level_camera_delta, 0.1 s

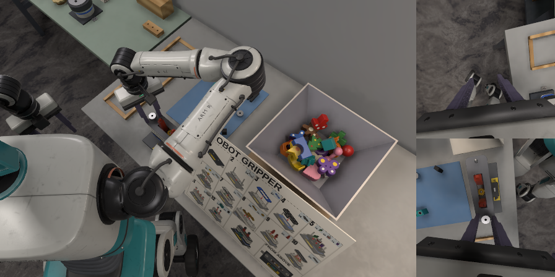R -238 777 454, 0 100 0, -87 0 -50, 35. L -537 781 390, 0 100 0, 73 0 69, 70. Base. Camera 900, -6 90 42, 100 7 0

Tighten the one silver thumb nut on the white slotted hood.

R500500500500445501500 L500500500 B500500500
